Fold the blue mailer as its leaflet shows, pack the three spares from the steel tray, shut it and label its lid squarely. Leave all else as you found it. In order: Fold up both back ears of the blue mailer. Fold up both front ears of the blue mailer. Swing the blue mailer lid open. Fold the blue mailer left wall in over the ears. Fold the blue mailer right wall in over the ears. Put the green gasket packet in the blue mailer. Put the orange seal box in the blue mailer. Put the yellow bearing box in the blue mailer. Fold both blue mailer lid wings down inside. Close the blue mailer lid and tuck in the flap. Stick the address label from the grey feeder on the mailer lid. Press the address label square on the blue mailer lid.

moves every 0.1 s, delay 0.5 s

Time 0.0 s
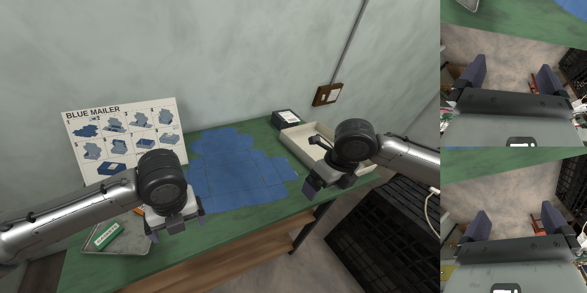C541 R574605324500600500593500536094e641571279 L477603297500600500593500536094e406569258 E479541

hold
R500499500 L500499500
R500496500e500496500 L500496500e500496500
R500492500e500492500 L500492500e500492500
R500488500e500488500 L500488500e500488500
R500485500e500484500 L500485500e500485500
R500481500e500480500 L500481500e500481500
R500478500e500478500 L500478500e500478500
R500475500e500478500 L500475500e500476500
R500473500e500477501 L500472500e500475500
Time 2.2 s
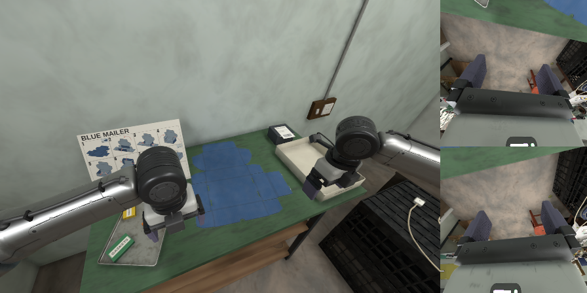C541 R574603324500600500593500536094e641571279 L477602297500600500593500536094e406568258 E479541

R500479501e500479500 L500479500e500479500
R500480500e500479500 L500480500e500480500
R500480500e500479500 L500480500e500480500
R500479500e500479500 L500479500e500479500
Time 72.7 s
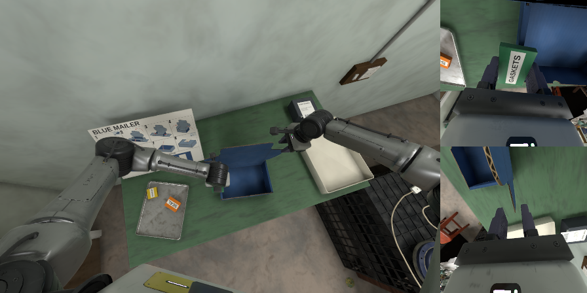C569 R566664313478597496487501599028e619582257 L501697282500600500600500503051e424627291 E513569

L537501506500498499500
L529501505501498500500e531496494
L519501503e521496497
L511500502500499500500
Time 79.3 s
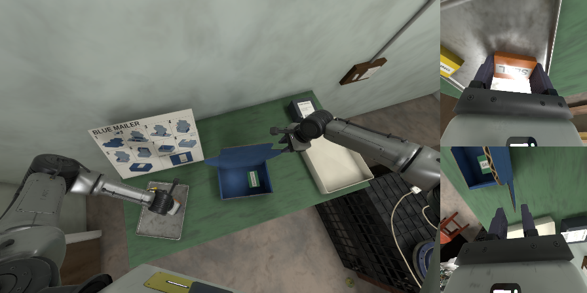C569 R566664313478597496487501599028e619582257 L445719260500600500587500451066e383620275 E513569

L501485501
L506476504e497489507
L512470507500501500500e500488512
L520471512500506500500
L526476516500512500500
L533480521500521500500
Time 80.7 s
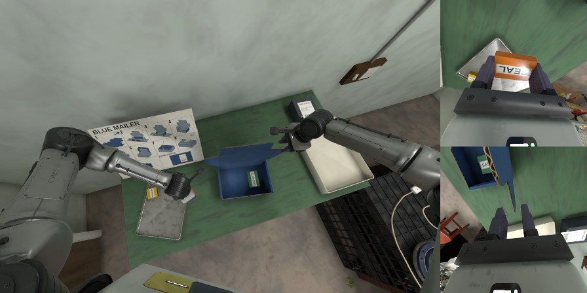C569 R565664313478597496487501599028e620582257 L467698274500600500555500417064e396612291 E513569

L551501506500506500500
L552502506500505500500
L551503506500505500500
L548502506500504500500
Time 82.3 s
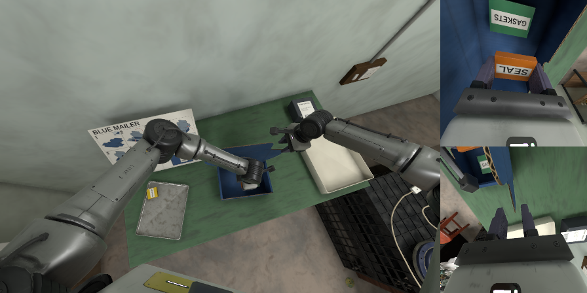C569 R566664313478597496487501599028e619582257 L530698285500600500512500401064e459614298 E513569

L500530503e509514486
L500519501500500500512e507508491
L500509501e504504496
L500504500
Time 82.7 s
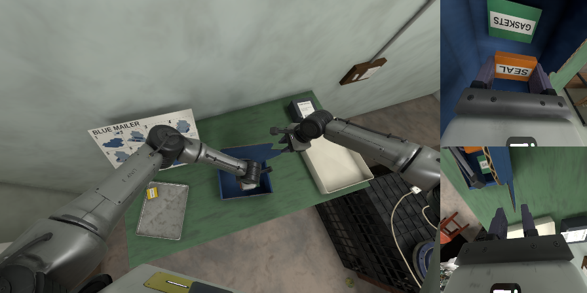C569 R566664313478597496487501599028e619582257 L529707286500600500513500401064e459618296 E513569

L500501500
hold
hold
hold
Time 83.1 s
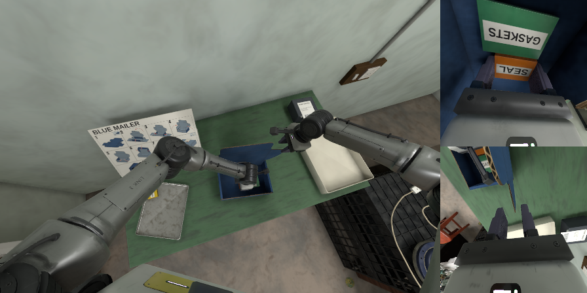C569 R566664313478597496487501599028e619582257 L529719287500600500513500401064e463624290 E513569

hold
L500481500
L500462499
L498451498
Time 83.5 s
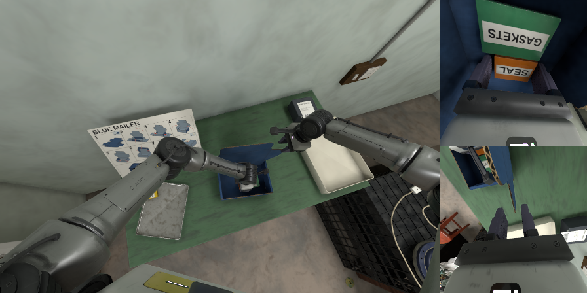C569 R566664313478597496487501599028e620582257 L529719287500600500513500401076e463625289 E513569

L494453493500500500484e485474522
R500500499 L480469492500499500500e478480518
L465487493e468489513
L451497494500498500500e457495510
L445498493500497500500e451495508
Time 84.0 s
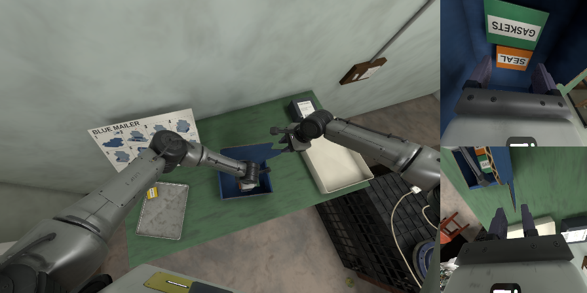C569 R566664313478597496487501599028e620582256 L529709287500600500513500401076e461621293 E513569

L441497493500497500500e447494505
L439497492499497500500e445493502
L440498492e446492499
L442499493500498501500e448492495
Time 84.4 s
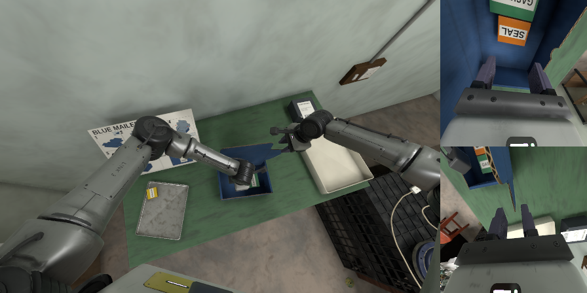C569 R566664313478597496487501599028e620582256 L519698284500600500514500401060e451613300 E513569

L445501493500497501500e450492492
L446503493500497500500e451492489
L445505494500498500500e452491486
L444506495500498500500e452490483
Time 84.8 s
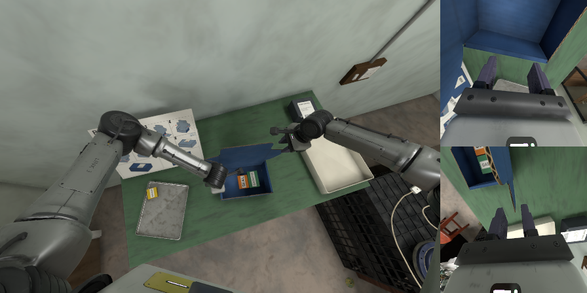C569 R566664313478597496487501599028e620582256 L494697281501600500518500402060e429611303 E513569

L444507495500497500500e449493476
L445508495e449495470
L446509495500498501500
L448510496500498501500
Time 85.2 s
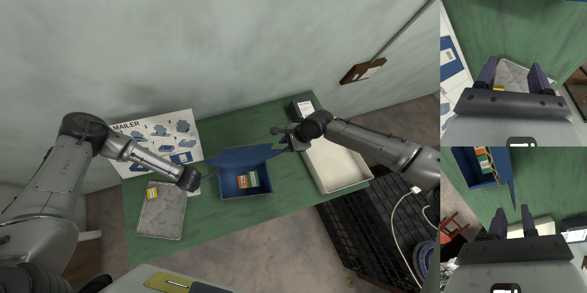C569 R566664313478597496487501599028e620582256 L471697278500600500521500402060e408607300 E513569

L452510497500498500500e464492471
L455509496500498500500e468492472
L461507496500498500500
L471505498
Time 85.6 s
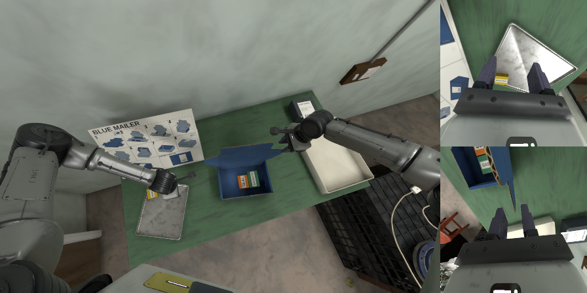C569 R565664313478597496487501599028e620582256 L448700276500600500524500403060e387604290 E513569

L482503499500499500500
L490502500
L496501500
hold
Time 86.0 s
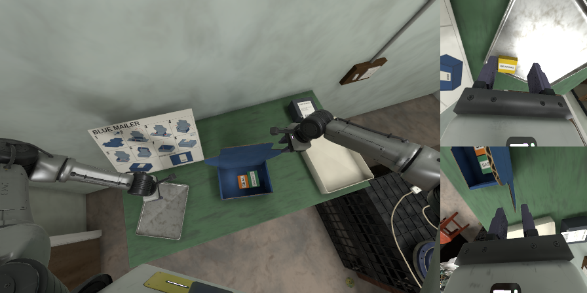C569 R565664313478597496487501599028e620582257 L428704274500600500527500404060e372600278 E513569

hold
L500515500500501500500
L499529501500502500497
L500530500
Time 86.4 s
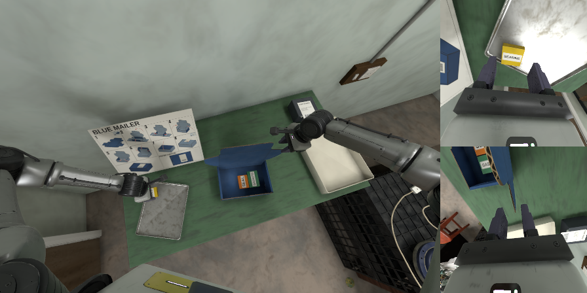C569 R566664313478597496487501599028e620582256 L420705274500600500528500404060e367598274 E513569

L500521500
L499513500
L500508500
L500504500
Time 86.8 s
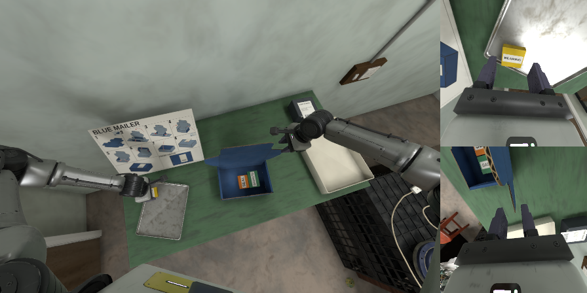C569 R565664313478597496487501599028e620582256 L420710274500600500528500404060e368599274 E513569

hold
hold
L500500500500500500497
hold
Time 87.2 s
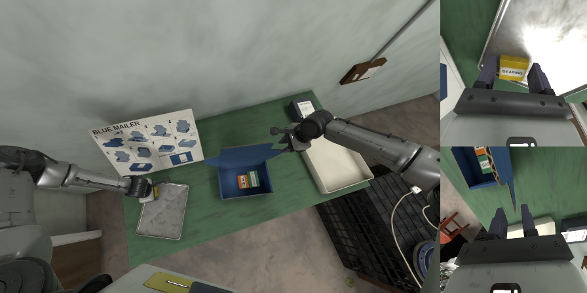C569 R566664313478597496487501599028e620582256 L420718274500600500527500404060e372605275 E513569

L500500500500500500497
hold
L500500500500500500497
hold
